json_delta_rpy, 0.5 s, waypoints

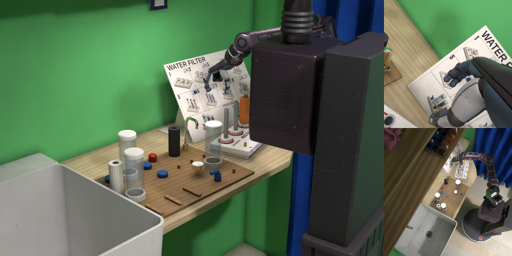R 531 -432 201, 0 -1 -100, 99 16 0, 53, tips 13 6 104, 20 72 105, 5 72 105, -8 34 55, -18 32 50. Base. Camera -425 1012 733, 55 -75 -36, -81 -59 0

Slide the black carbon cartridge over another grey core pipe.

{"arm": {"position": {"x": 46.6, "y": 178.4, "z": -42.3}, "rotation": {"roll": 0.0, "pitch": -0.1, "yaw": 11.8}, "thumb": {"thumb_x": 0.1, "thumb_y": 0.1, "thumb_z": 0.0}, "index": {"index_x": 0.3, "index_y": 0.9, "index_z": 0.0}, "middle": {"middle_x": -0.4, "middle_y": 0.9, "middle_z": 0.0}, "ring": {"ring_x": 0.0, "ring_y": 0.0, "ring_z": 0.1}, "little": {"little_x": 0.2, "little_y": 0.1, "little_z": 0.0}}}
